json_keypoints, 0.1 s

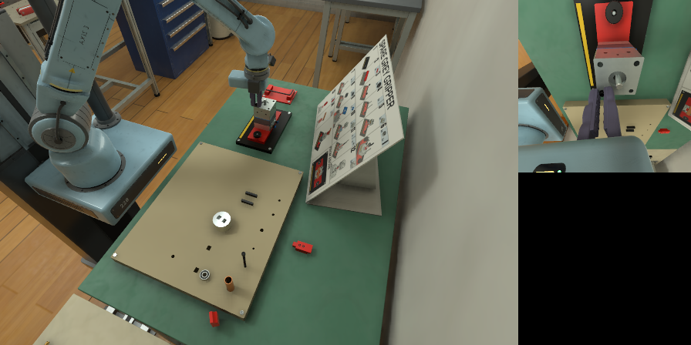R 433 332 93, -1 1 -100, 99 17 -1, 7. Base. Camera 712 -303 602, -26 58 -77, 92 38 -2
{"arm": {"points": [434.6, 330.9, 213.3, 420.2, 329.3, 93.4, 446.6, 333.9, 93.2]}, "base": [0.0, 0.0, 0.000]}

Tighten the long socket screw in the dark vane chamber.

{"arm": {"points": [434.2, 328.6, 216.3, 424.8, 332.5, 96.3, 444.1, 326.9, 96.3]}, "base": [0.0, -0.2, 0.000]}
